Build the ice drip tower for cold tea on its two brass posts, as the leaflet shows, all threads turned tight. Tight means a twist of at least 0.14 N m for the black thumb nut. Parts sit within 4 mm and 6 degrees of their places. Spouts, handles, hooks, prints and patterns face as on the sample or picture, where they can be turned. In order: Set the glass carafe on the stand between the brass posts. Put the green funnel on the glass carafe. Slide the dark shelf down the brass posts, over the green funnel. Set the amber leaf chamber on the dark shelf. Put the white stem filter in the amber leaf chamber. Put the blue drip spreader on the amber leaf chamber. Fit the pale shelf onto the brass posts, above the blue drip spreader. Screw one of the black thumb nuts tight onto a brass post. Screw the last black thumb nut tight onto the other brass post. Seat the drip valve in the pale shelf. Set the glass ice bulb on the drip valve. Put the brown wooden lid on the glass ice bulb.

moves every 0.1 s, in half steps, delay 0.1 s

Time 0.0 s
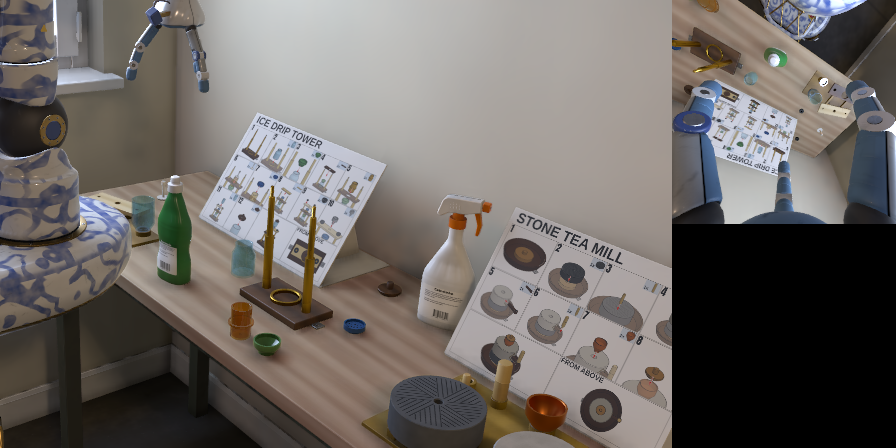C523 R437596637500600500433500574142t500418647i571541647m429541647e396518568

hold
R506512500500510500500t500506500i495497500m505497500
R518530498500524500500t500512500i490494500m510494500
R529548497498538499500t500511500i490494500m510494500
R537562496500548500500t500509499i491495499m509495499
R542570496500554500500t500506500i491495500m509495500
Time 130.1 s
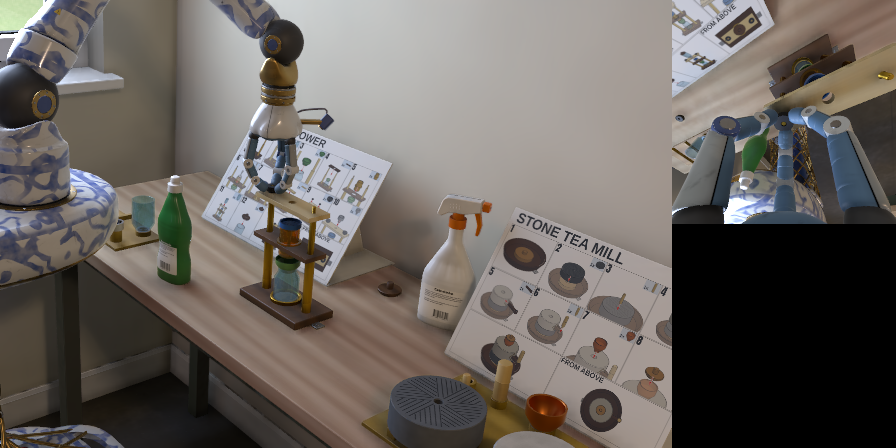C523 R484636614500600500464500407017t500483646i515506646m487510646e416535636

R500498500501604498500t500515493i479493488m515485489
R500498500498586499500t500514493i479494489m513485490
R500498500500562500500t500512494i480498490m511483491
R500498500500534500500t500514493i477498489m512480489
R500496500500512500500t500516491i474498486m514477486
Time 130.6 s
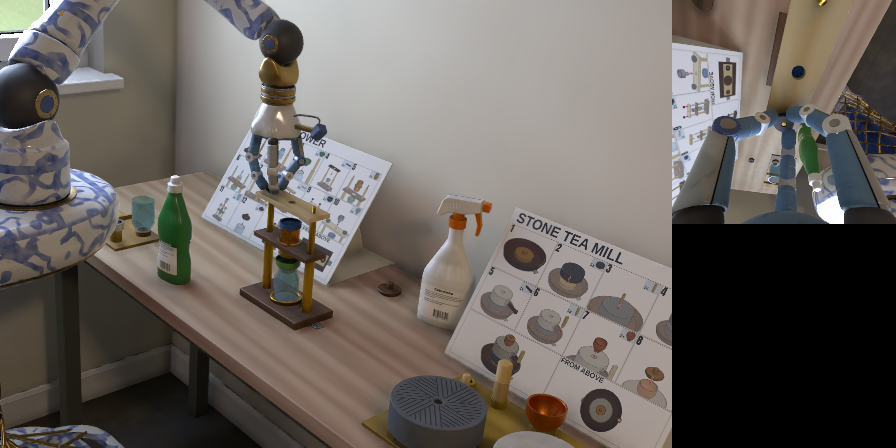C523 R484636614500600500409500458017t500484646i516503646m489513646e416541645

Rt500518490i472497484m516475484
Ri472498484m515475484
Rm515474484
R499498502500504500500i472498484m515473484
R499498502500510500500
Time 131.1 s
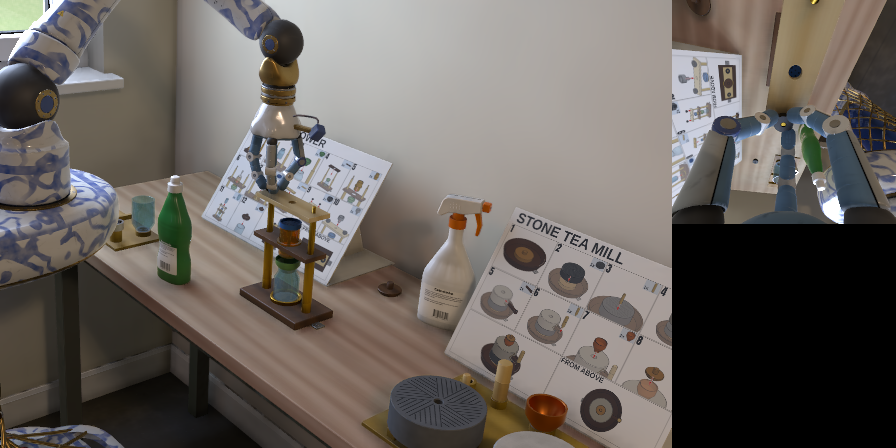C523 R484636614500600500408500460016t500484646i515504646m489513646e416542645

R499496502500522500500
R499496502500534500500t501518490i473498485m514472484
R499498502500536500500
R501498503500534500500
R502498501500540500500
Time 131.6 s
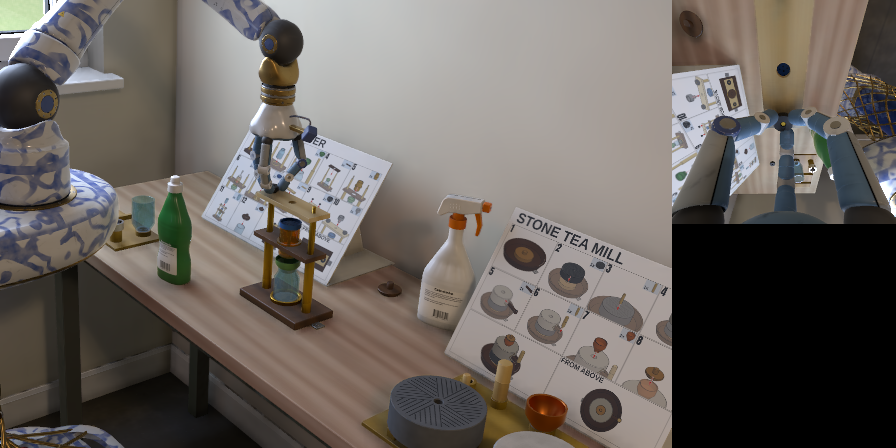C523 R484636614500600500402500482016t500483646i514507646m487510646e416543647

R500498500498546499500e500520523
R500498500499534497500
hold
hold
Rt501514493i480494489m515483488
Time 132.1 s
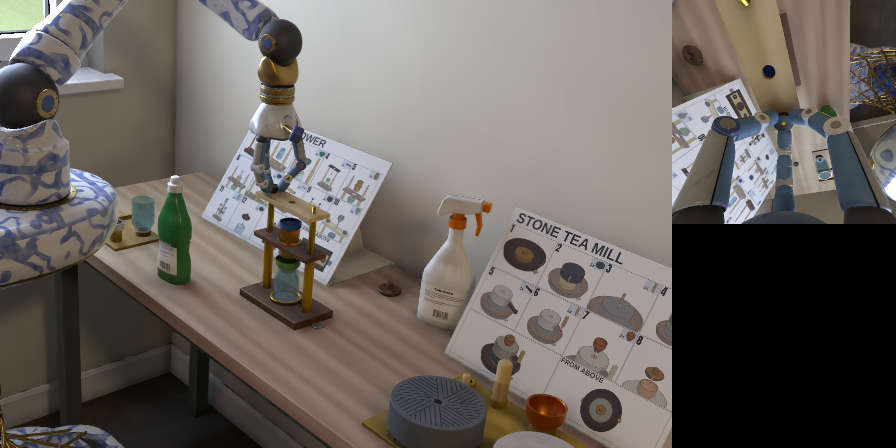C523 R484636614500600500400500507016t500484646i514506646m487509646e416546651

R502496501t500505498i492499497m505494497
Rt500499500i500501500m499500500
R500496500t500499500i500501500m498500500
R500494500t500498500i500502500m498499500
R500490500t500498499i501502499m498499499
R497472501501498503500t500494500i505504500m494502500
R496456505501492503500t500490500i509506500m491504500
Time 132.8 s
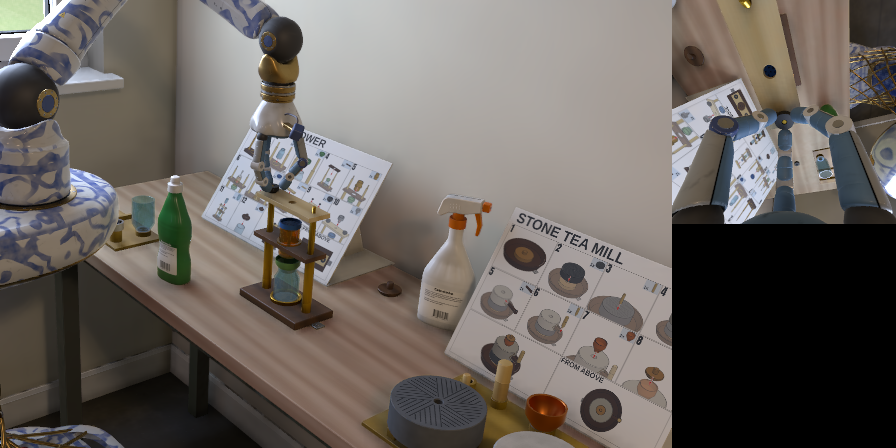C523 R484635614501600500400501508021t500481646i517508646m484510646e416546651

R488462515500476500500t500492501
R481478529500458500500i505504500m495503500
R473492539499444502500t500498500
R469504544499436502500t500499500m498501500
R469512546500432500500
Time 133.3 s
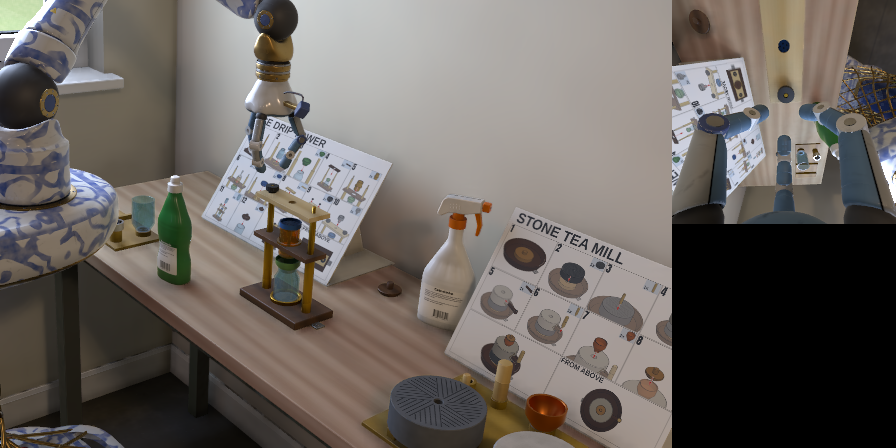C523 R480628620500600500402500478041t500472646i525514646m476515646e408540648

R469516546500432500500
R469518546499432502500
R469520546501434503500
R469522546502432501500
R469524546502432501500
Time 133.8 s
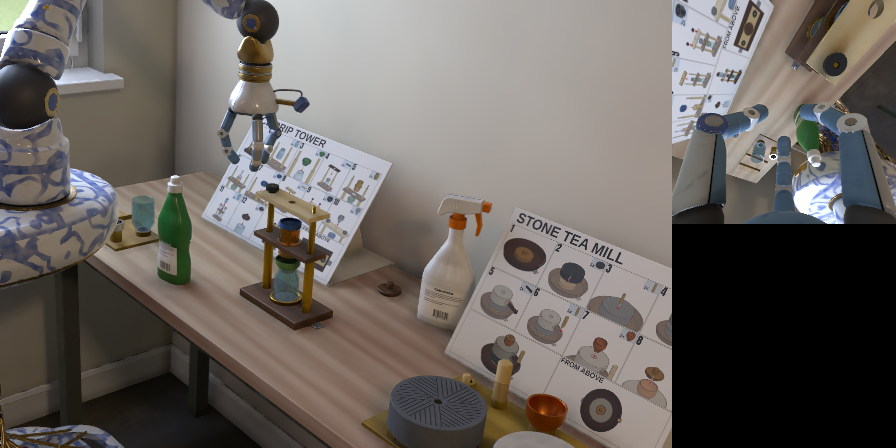C523 R471632633500600500435500424043t500471646i526514646m474515646e399534645

R469526546499432502500e483494494
R469526546499432502500e486496497
R469526546500432500500
R469526546502432501500
R469528546502434501500
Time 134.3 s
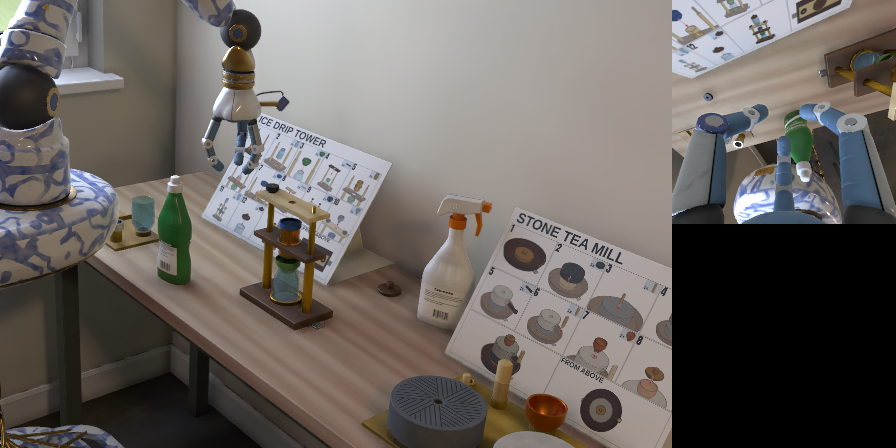C523 R463639645500600499494499400043t500471646i526514646m474515646e395532642

R469528546502434501500
R469528546499432502500
R469528546499432502500
R469530546502432501500
R468530544502434501500
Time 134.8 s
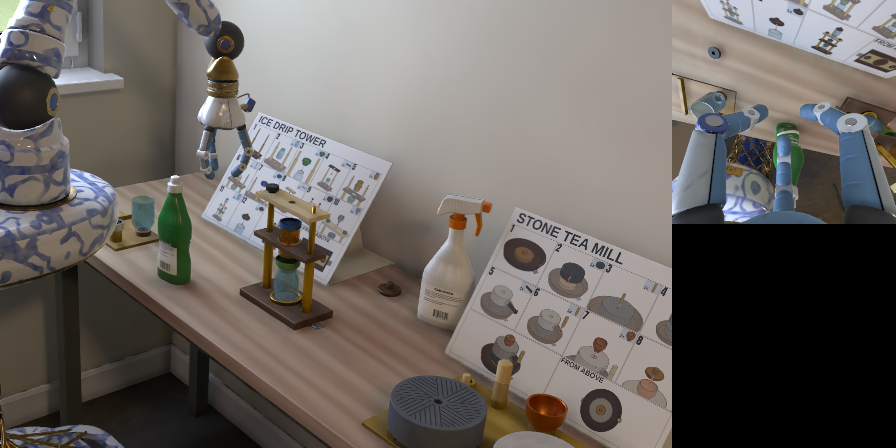C523 R454647658500600499555499416043t500471646i526514646m474515646e395532643

R469530546502432501500
R469532546502432501500
R469534546500432500500
R469534546499432502500
R468536548501432503500e505518523
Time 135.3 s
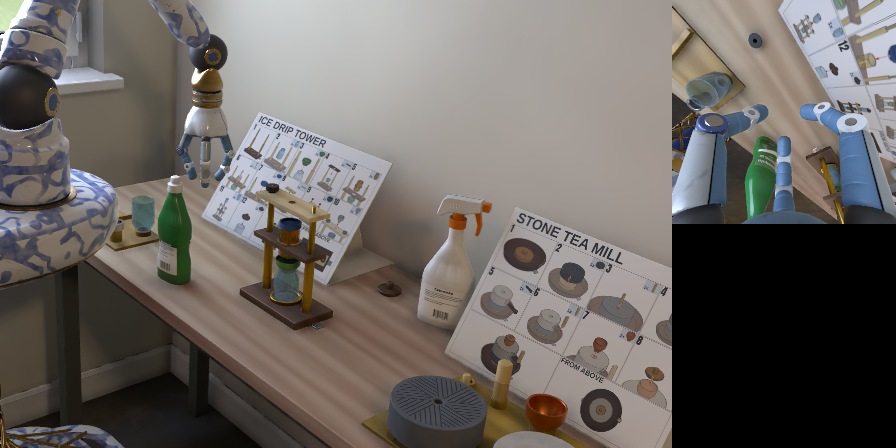C523 R446656671500600500594500466043t500471646i526514646m474515646e396534646

R469538546502432501500
R467540546500432500500
R469544546500432500500
R469550544502434501500
R473556541501440503500
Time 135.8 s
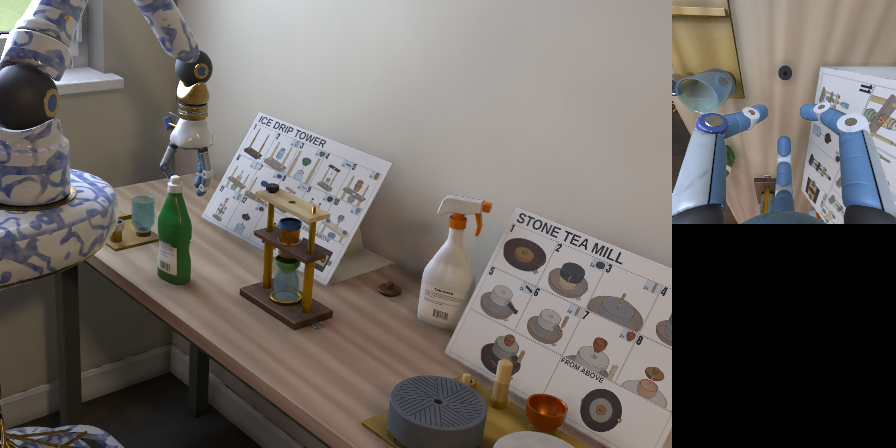C523 R437666683500600499596500529043t500471646i526514646m474515646e398540653

R481558529502456501500
R488554517502476501500
R494532506
R497510501500498500500
hold
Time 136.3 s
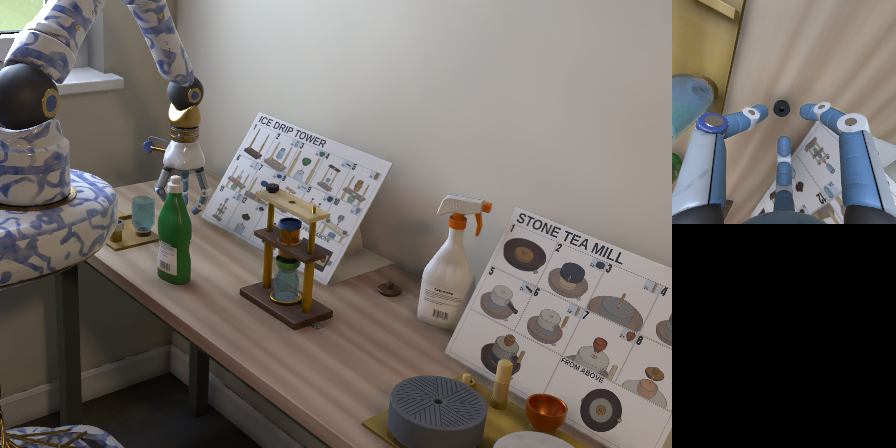C523 R432680690500600500581500559043t500471646i526514646m474515646e402548660

hold
R499516497t500502500i498499500m502499500
R496534494t500504500i496498500m504498500
R497536497
R498528499i497499499m502498499
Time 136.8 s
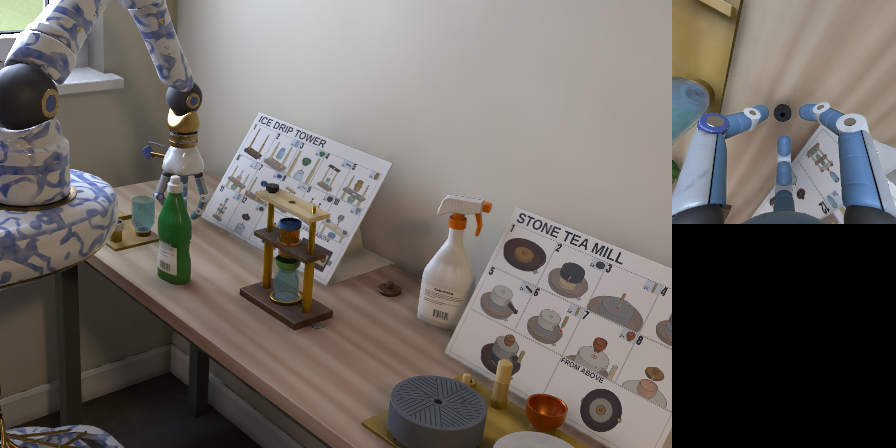C523 R432684690500600500580500559039t500473646i524514646m476514646e403551661

R500514500t500505498i493496497m506496497
Rt500501500i499499500m501499500
Rt500503499i496498499m504498499
Rt500505498i494496498m506496498
Rt500501501i500500501m500500501
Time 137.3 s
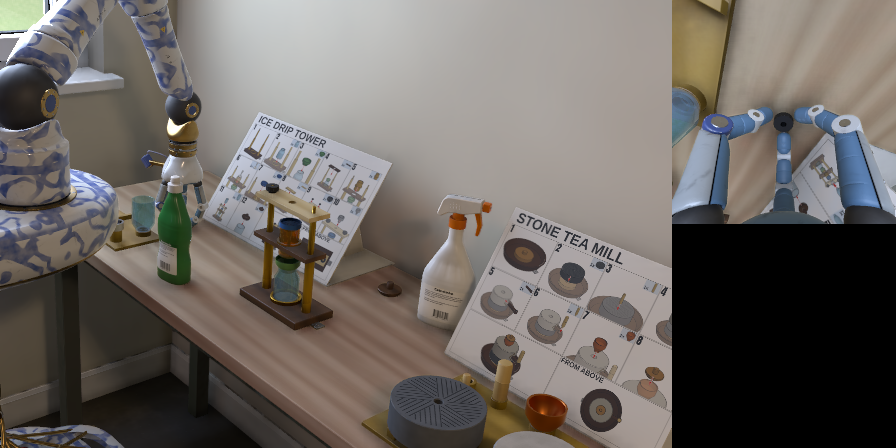C523 R432687690500600500580500559029t500477646i519511645m480511645e405553663

Rt500501502i499500502m500500502
Rt500501502i500500502m500500502
Rt500504500i497499501m502499501
Rt500505500i496498500m504498500
Rt500505500i496497500m504498500
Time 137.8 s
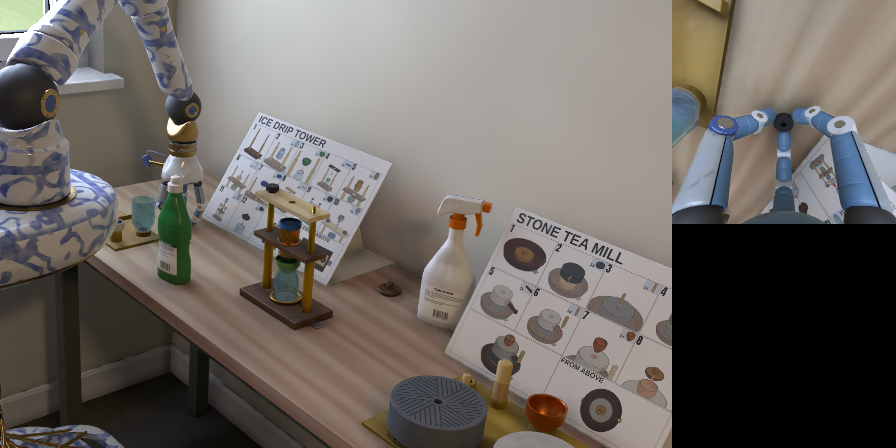C523 R432687690500600500580500559022t500481647i516510647m483510646e405553663

Rt500501500i499499500m501500500
Rt500506497i492495496m507496496
Rt500511494i485491491m514492492
Rt500515492i481489488m518489489
R501496498
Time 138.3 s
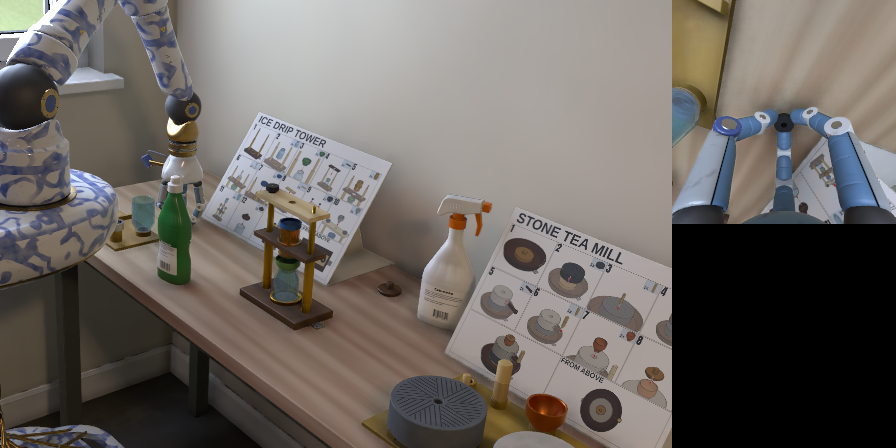C523 R432687690500600500580500559018t500484646i514508647m485509646e405553663

R501472498500494500500
R503446497500484500500
R509434493500466500500
R515434488500448500500
R517440487499438502500
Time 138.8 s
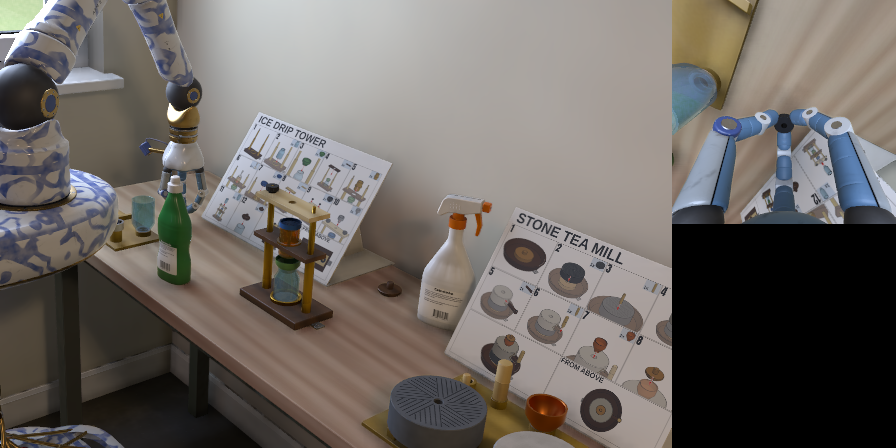C523 R432679689500600500575500566017t500484646i514508646m485509646e403546657

R518444485499434502500
R520448486499434502500
R517450487500434500500
R517450487498434499500
R517450487498434499500
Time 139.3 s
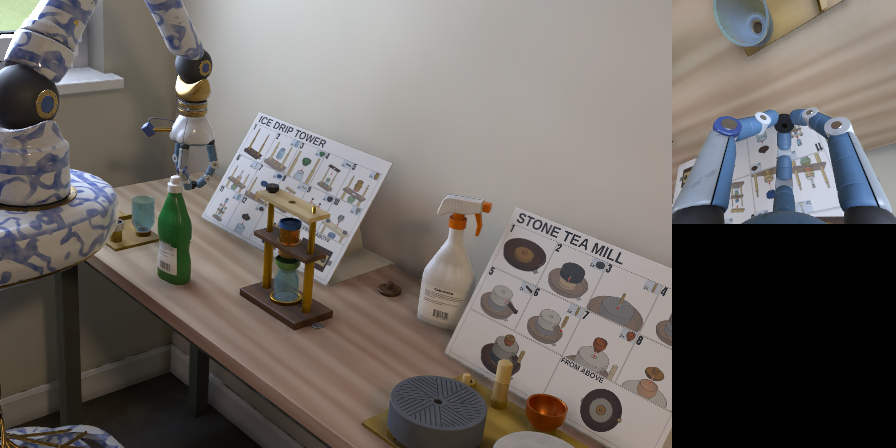C523 R437662685500600501519499598017t500484646i514508646m485509646e407537644

R517448487499434502500e503476463
R518448485499434502500
R518448485500434500500
R520450486500434500500
R517450487499434502500
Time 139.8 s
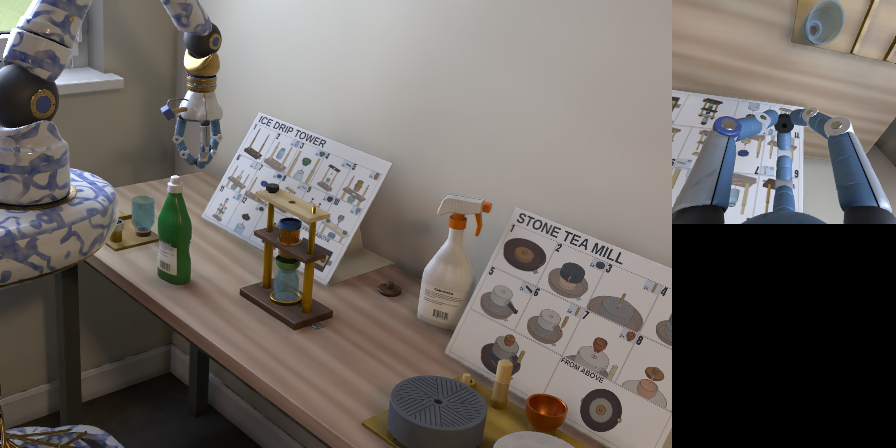C523 R442648681500600501458499591017t500484646i514508646m485509646e407530634

R517450487499434502500
R517448487500434500500
R518448485500434500500
R520448486500432500500
R517452487500436500500
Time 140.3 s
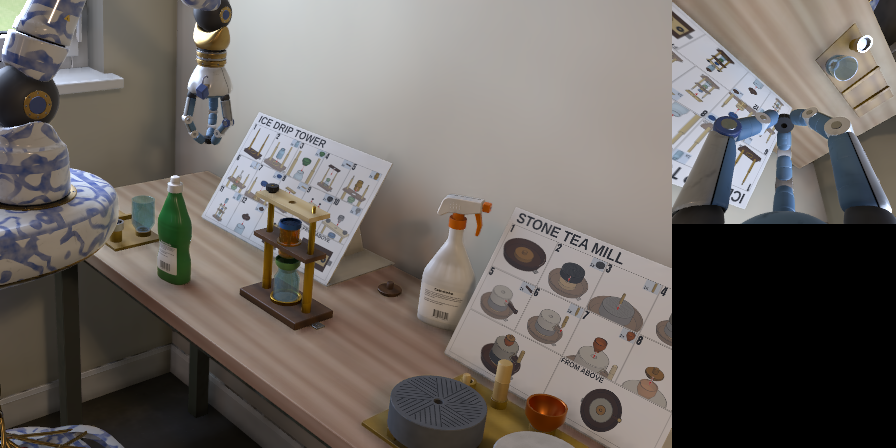C523 R447636678500600501416500554017t500484646i514508646m485509646e407526624

R515458488498444499500
R512468491498458499500
R506484496499478502500
hold
R500500500500500500500i481491489m516489490
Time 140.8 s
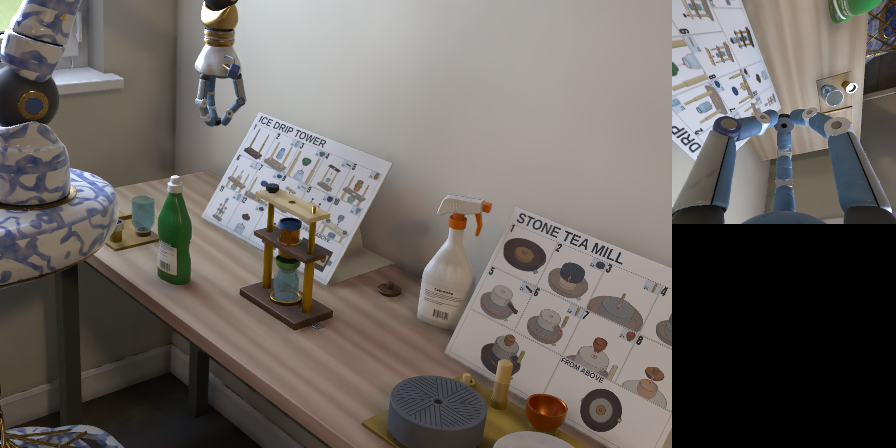C523 R450625675500600500400500506017t500484646i514508646m485509646e406524619

hold
hold
B499496500
B498490500
B498484500
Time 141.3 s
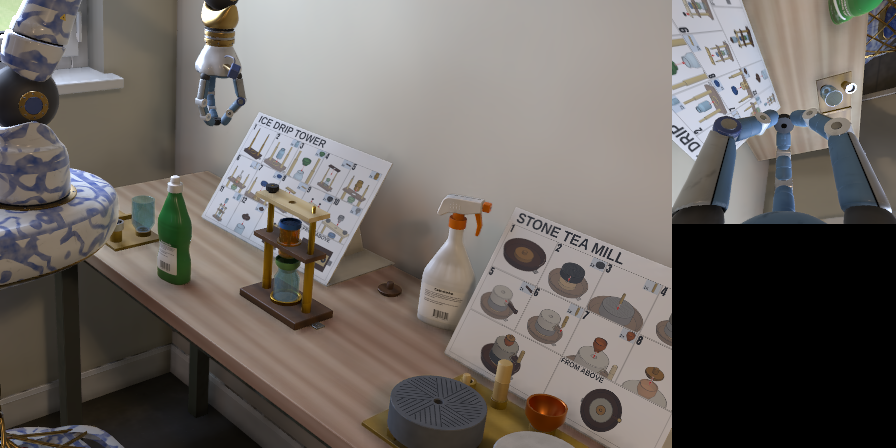C523 R451625675500600500400500506017t500484646i513509646m485508646e406524619

B497478500
Ri483489489m517490490 B495471500
B494465500
B493460500
B493456500
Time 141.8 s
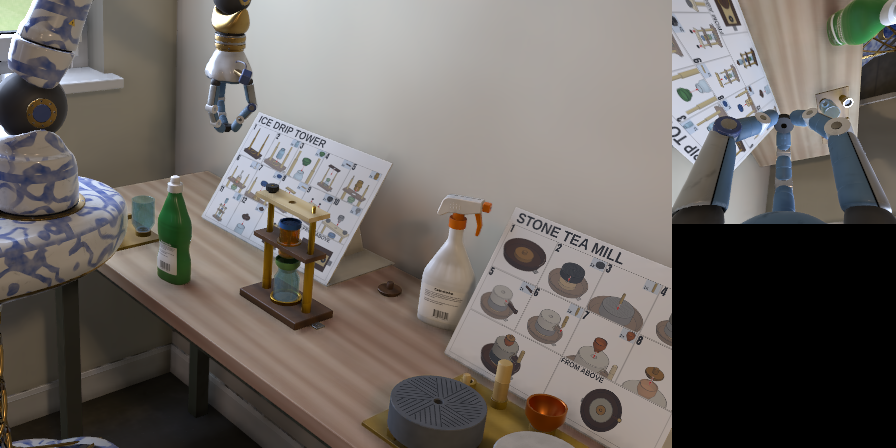C523 R458625663500600500400500506016t500484646i513508646m485508646e413524607

B493453500
B492450500
B491446500
B491445500
B491445500
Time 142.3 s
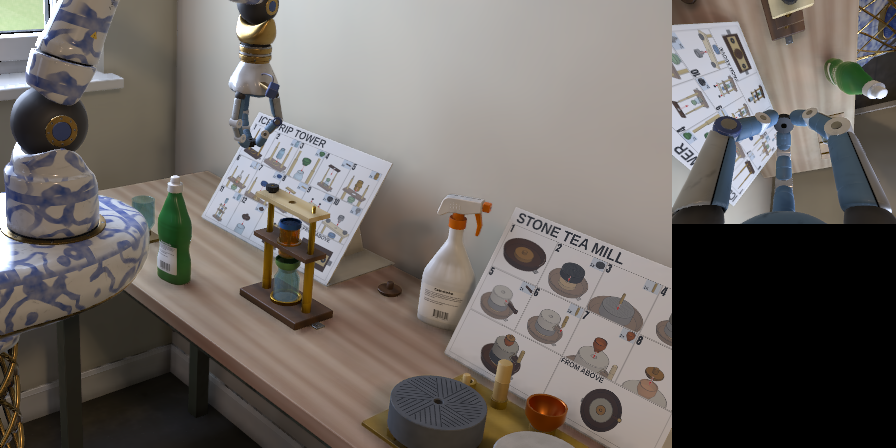C523 R472625641500600500400500506016t500484646i513508646m485508646e428524585

B491446500
B491446501
B492448500
B492451500
B492455500
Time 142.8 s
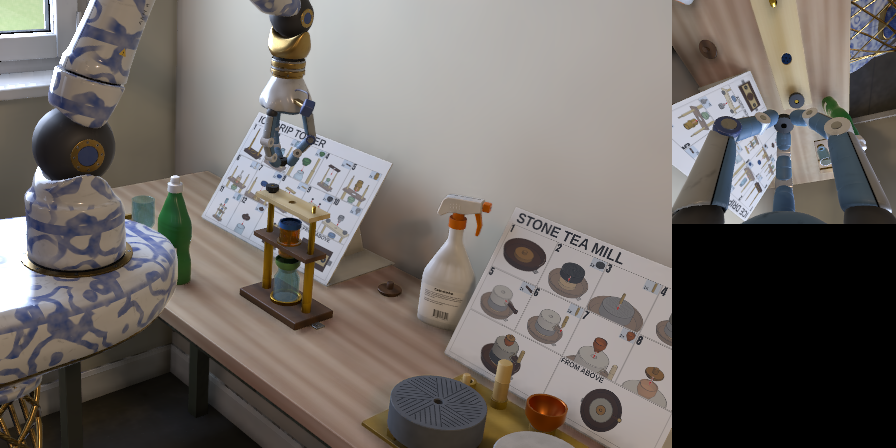C523 R488625616500600500400500506016t500484646i513508646m485508646e444524560

B493460500
B494464500
B495470500
B496476500
B497482500
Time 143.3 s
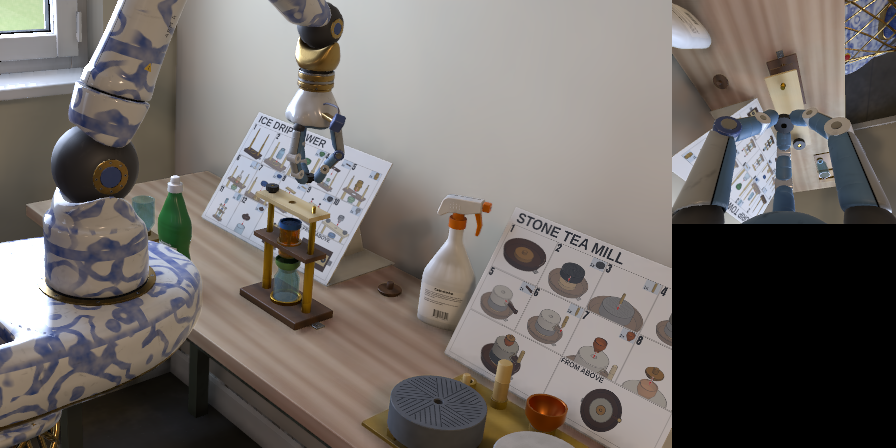C523 R500625598500600500400500506016t500484646i513508646m485508646e455524542

B498489500
hold
hold
hold
hold
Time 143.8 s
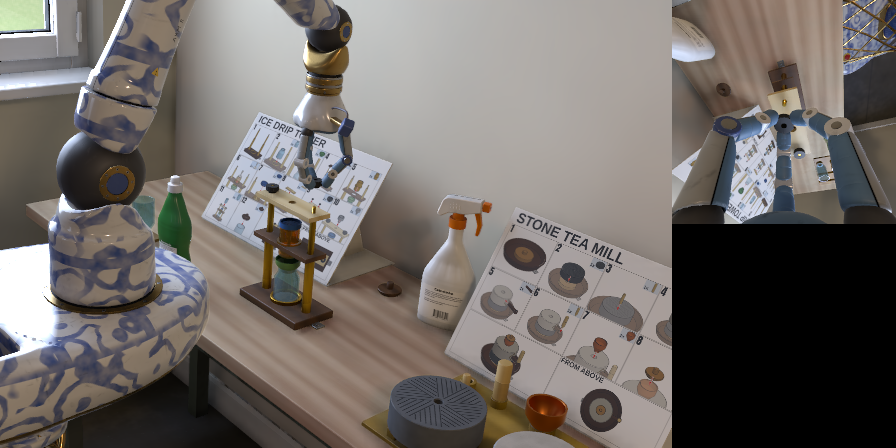C523 R503625593500600500400500506016t500484646i513508646m485508646e458524538

hold
hold
R501516498
R499532496
R499524497
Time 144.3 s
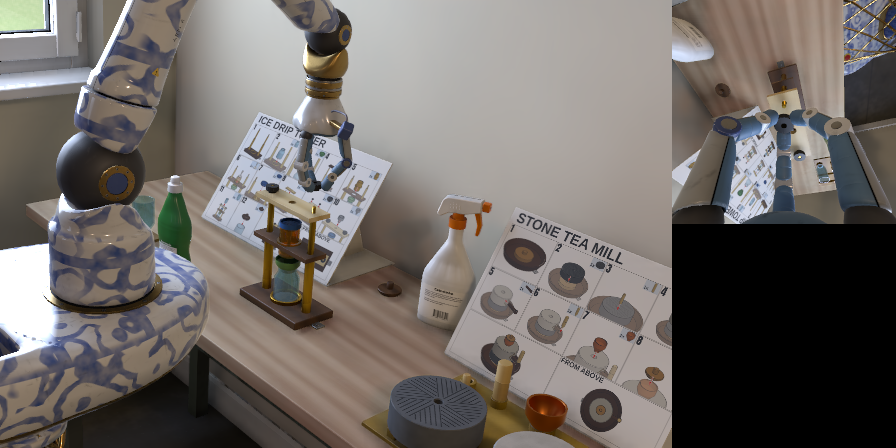C523 R503627593500600500400500506016t500484646i513508646m485508646e458524538

hold
R500500500
Ri483490490m518491490
hold
hold
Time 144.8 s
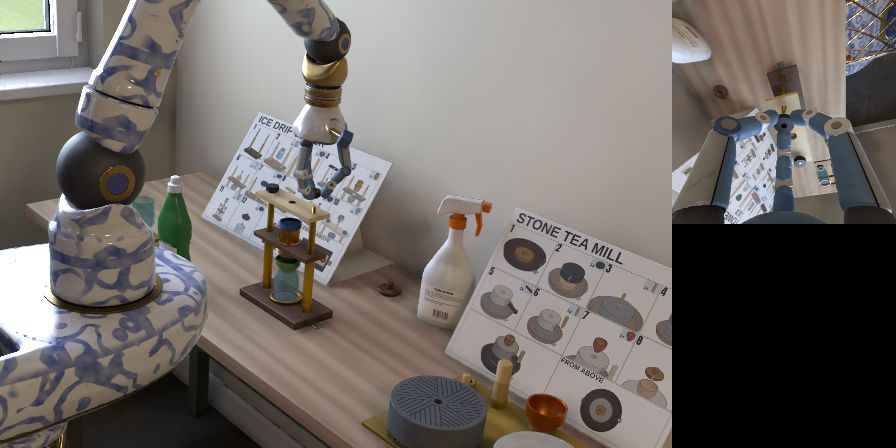C523 R503629593500600500400500506016t500484646i514508646m485509646e459525539

R501510498
R501520496
R503520497
R503516499
R500516500
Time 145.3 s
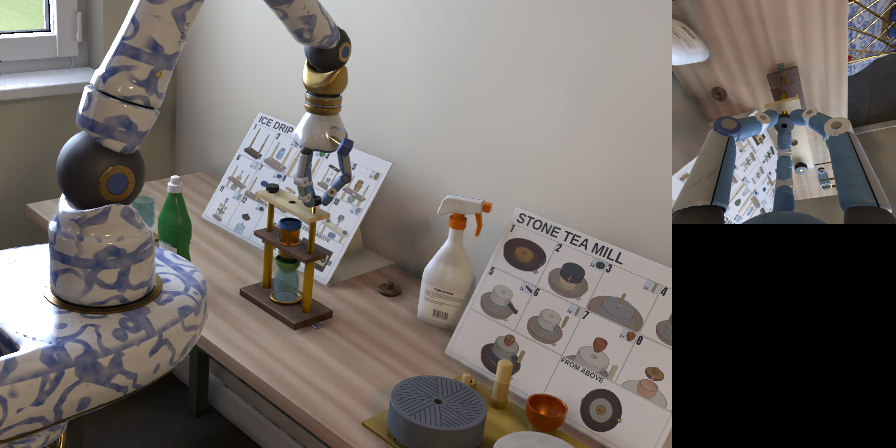C523 R503633593500600500400500506016t500484646i514508646m486509646e461526540

R498514499
R500508500m516489490
hold
hold
R500502500500522500500t500512494i484492491m514491492
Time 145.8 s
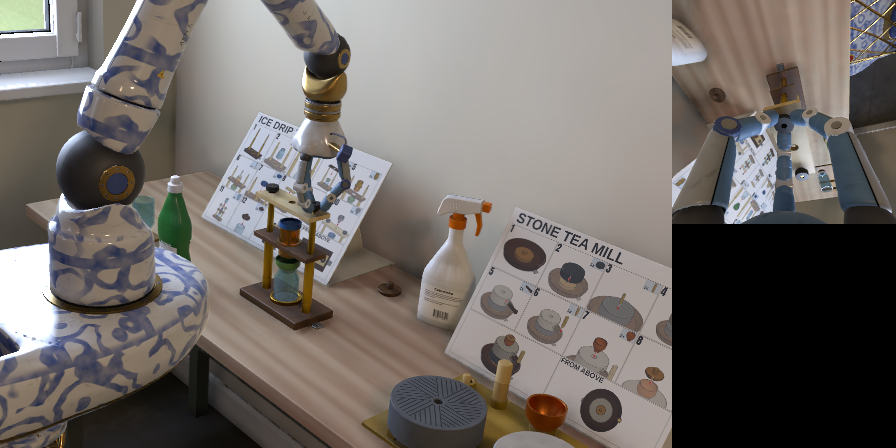C523 R503635593500600500400500506016t500484646i514508646m485509646e462526541

R501502498500548500500t500511494i486493492m513492493
R499502497500576500500t500510495i487493493m512492494
R498502499498596499500t500509496i488493494m511492495
R498502499498604499500t500508496i488494494m510493495
R498502499500606500500i489494494
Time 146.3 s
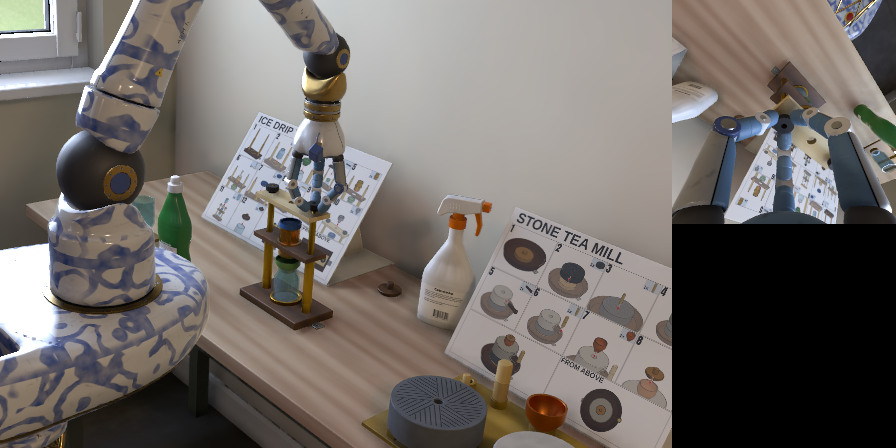C523 R503635593500600500422500563017t500484646i514508646m485509646e460526542

R500502500500606500500
R500502500500608500500i489495495m510493495
R500500500498606499500m509493495
R498500499498606499500i489495495
R500502500501606498500t500508497
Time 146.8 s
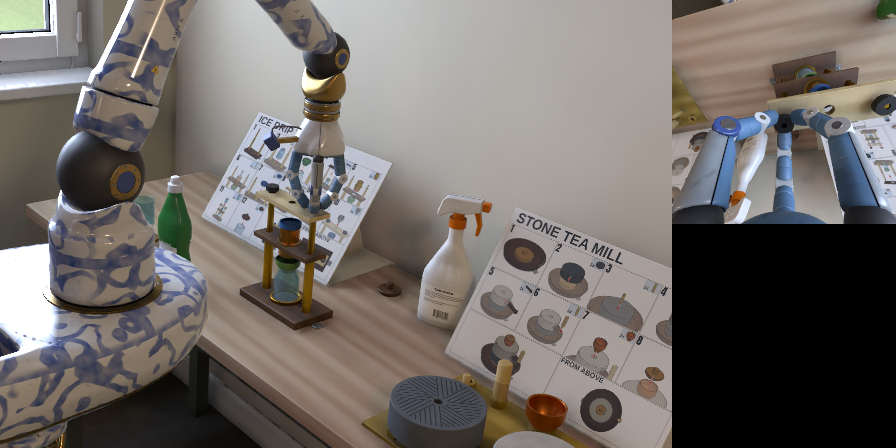C523 R503635593500600500509500600017t500484646i514509646m485509646e457526545

R500500500501606498500
R500500500500604500500
R500502500500606500500
R500500500501606498500
R500500500501604498500
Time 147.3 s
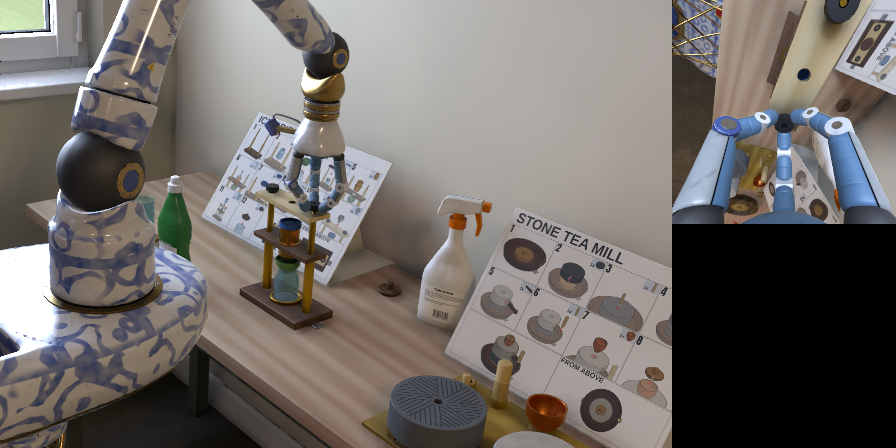C523 R503635593500600500588500547017t500484646i514509646m485509646e454526548

R500500500500604500500
R500500500500606500500
R502500501501606498500
R501500498501604498500
R501500498500606500500
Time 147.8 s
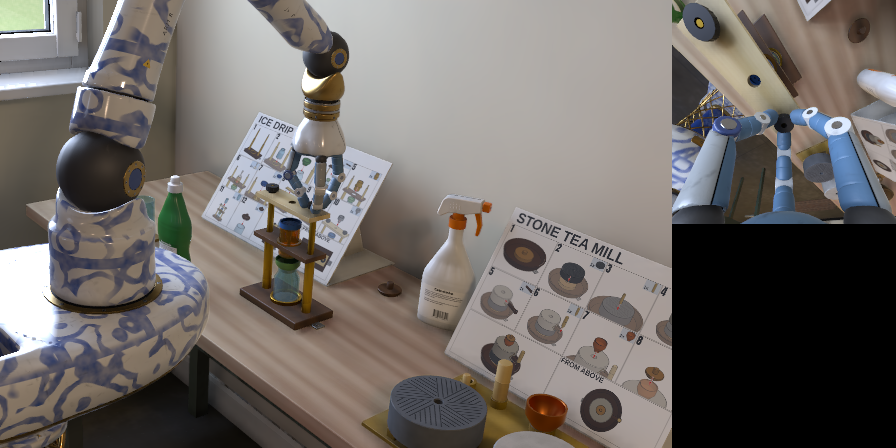C523 R503635593500600500592500462017t500484646i514508646m485509646e451527551

R503500499500604500500
R503500499501604498500
R501500498501606498500e480506521
R501500498501606498500
R500500500500604500500
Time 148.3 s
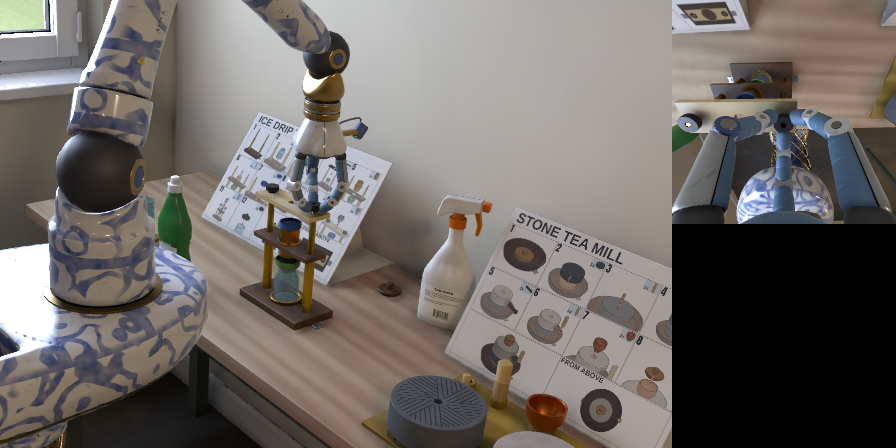C523 R503635593500600501519501402017t500483646i514508646m485508646e447528555

R501498498500604500500
R503498499499602497500
R501498498499586497500
R501500498500564500500
R501500498500534500500
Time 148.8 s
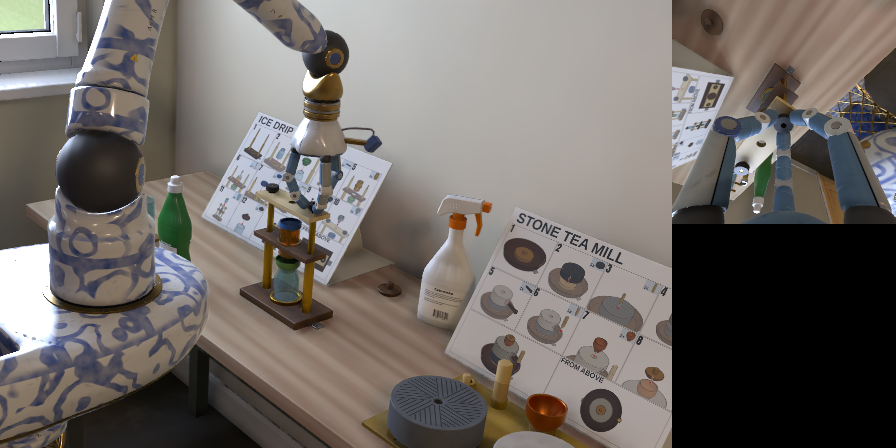C523 R503635593500600500429500429017t500484646i514508646m484508646e442530560

hold
Rt500507496i492496496m508495496
R502498501500500500500t500506497i493497497m507496497
Rt500507496i492496496m508495496
Rt500506498i494497497m507496497
R501498498500496500500t500502499i498499499m502498499
R501498498500490500500t500499500i500500499m499500500
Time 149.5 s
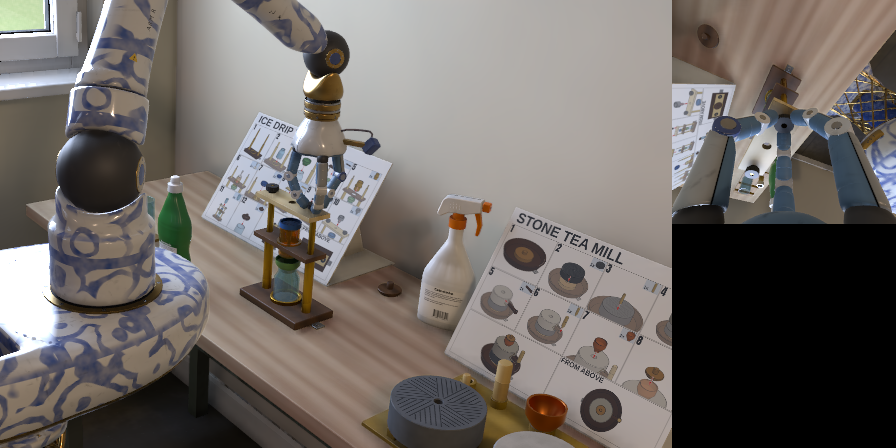C523 R503635593500600500423500436018t500484646i514509647m484509646e441530561

R500500500500478500500t500498500i501500500m499500500
R497500501500462500500t500498500i502501500m499501500
R497500501500434500500t500498500i502501500m499501500
R500500500499410502500t500496500i505502500m497503500
R501500498499398502500t500496500m498502500
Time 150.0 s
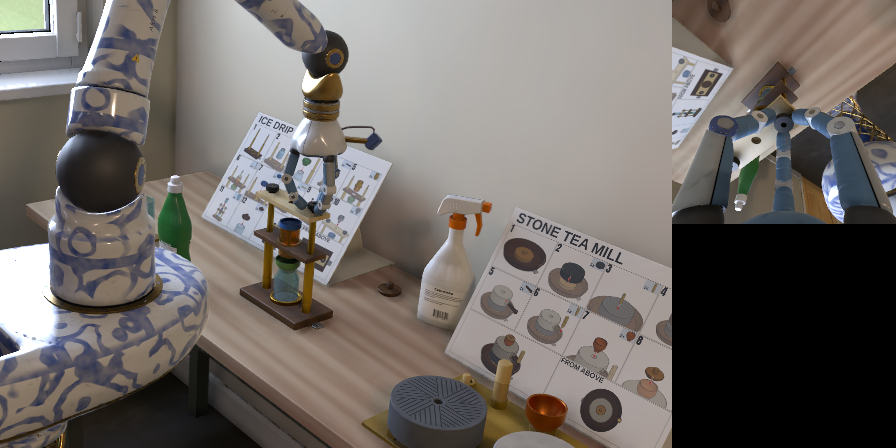C523 R503635593500600500453500411024t500480646i516510646m482510647e443529559

R500500500499394502500
R500498500500394500500m499501500
R500500500500396500500t500499500i501500500
R500500500499396502500
R500500500499396502500
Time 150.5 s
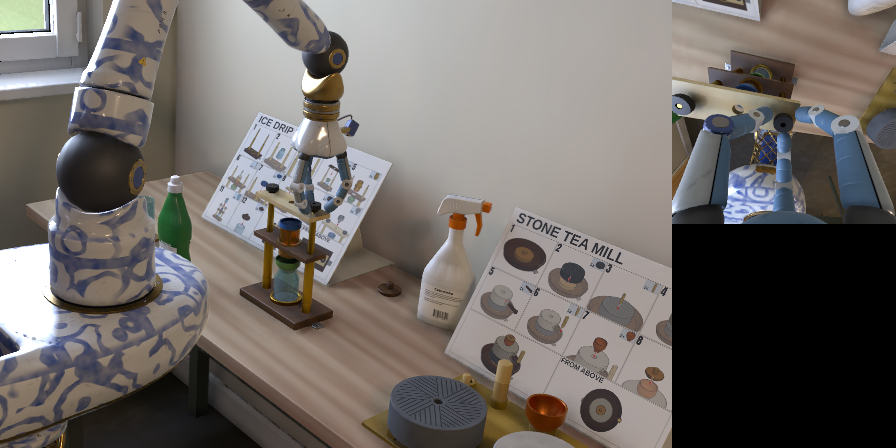C523 R503635593500600500548500412031t500477646i520512647m480512647e448527554

R500500500499396502500
R500498500499396502500
R500498500499396502500
R500500500502396501500
R500500500502396501500
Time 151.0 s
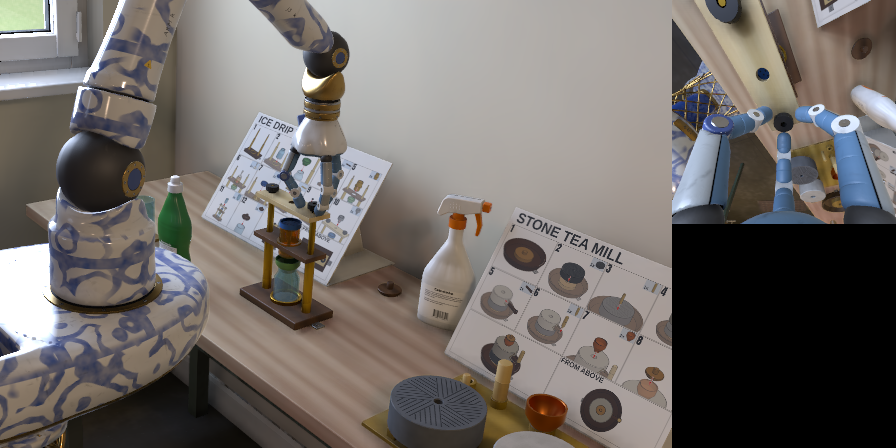C523 R503635593500600500600500491031t500476646i520512647m479512647e452527550

R500500500499394502500
R500500500499394502500
R500500500499396502500
R498498499500396500500
R500500500500394500500
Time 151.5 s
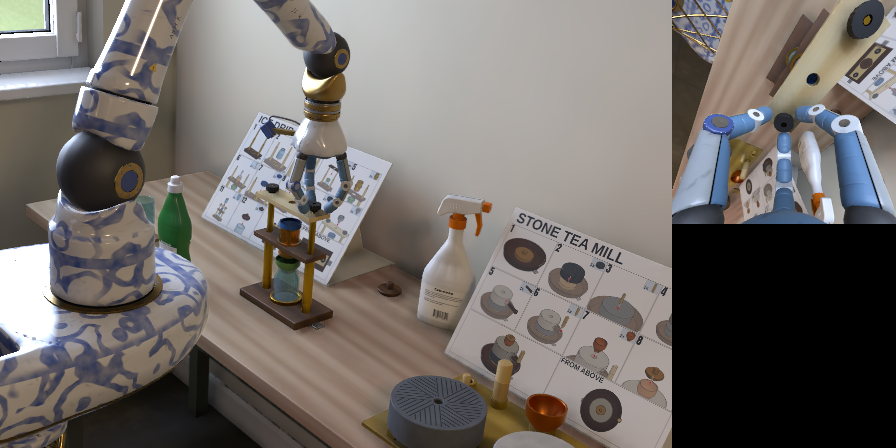C523 R503635593500600500563500578031t500476646i520512647m479512647e455526547

R501500498500396500500
R500500500499396502500e506500496
R500498500499394502500
R500500500500396500500
R501500498500396500500
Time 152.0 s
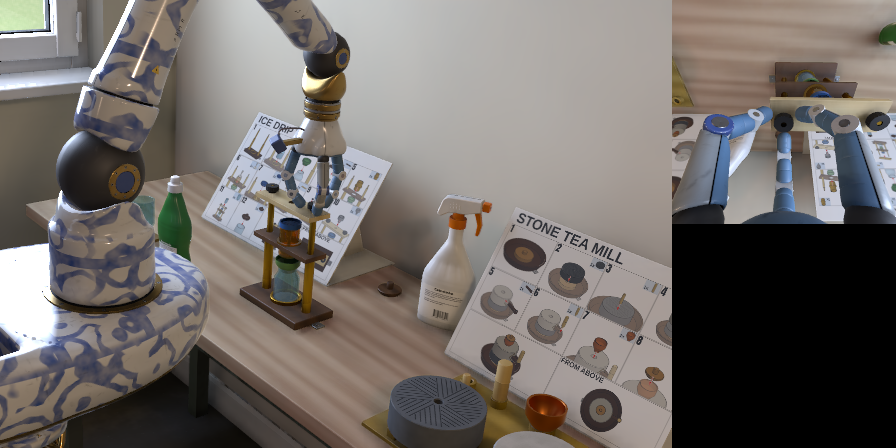C523 R503635593500600500479500598031t500476646i520512647m479512647e458526544

R500500500500394500500
R499500502500396500500
R500498500500396500500
R500498500499396502500
R500500500499396502500
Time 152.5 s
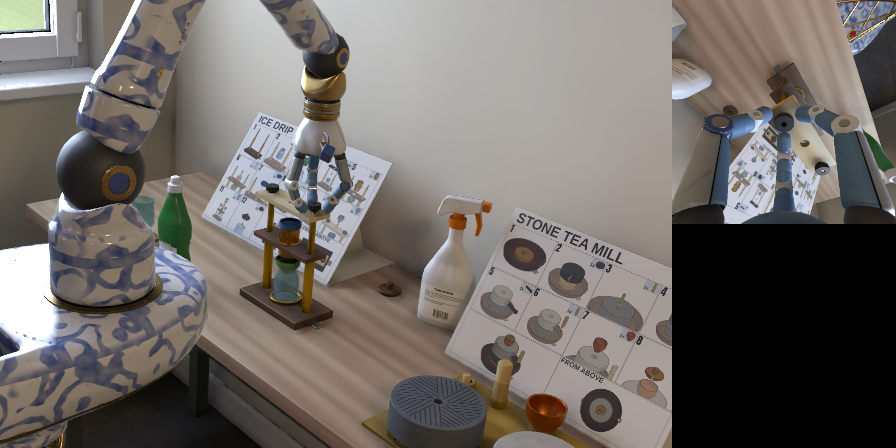C523 R503635593500600500404500528031t500476646i520512647m479512647e461526541

R500500500500394500500
R501500498502398501500
R500500500502416501500
R500500500500438500500
R498500499500466500500
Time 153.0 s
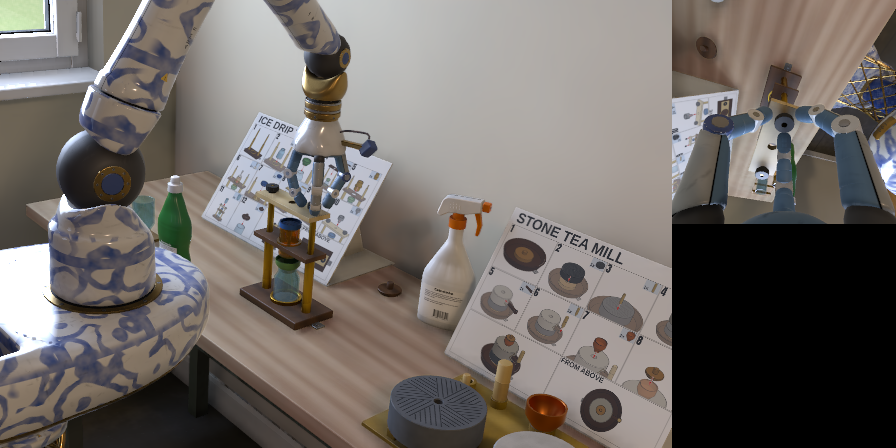C523 R503635593500600500414500448031t500476646i520512647m479512647e464527538

hold
hold
hold
R500500500500504500500t500505500i496498500m504497500
R500500500500508500500
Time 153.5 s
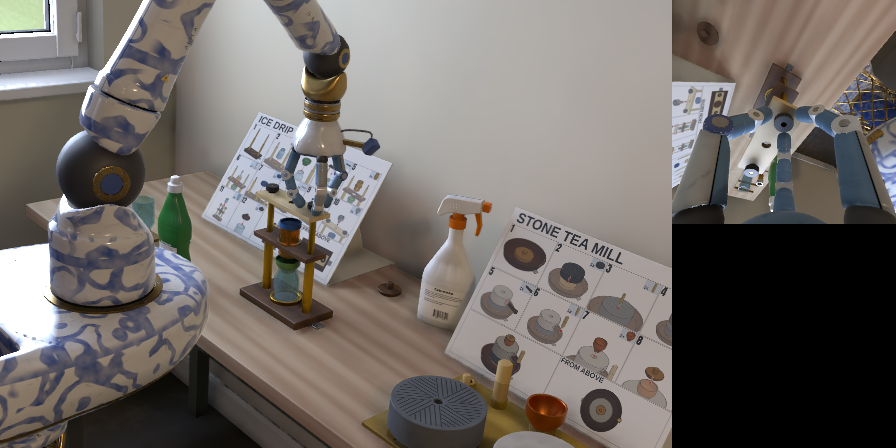C523 R503635593500600500423500436031t500476646i520512647m479512647e465527538

R500498500500520500500t500505500i496497500m504497500
R500498500500540500500t500505500i496497500m505497500
R500500500500568500500t500505500i496497500m505498500
R500500500498590499500t500499500i498499500m505498500
R500500500498602499500t500503499i496498498m503498498
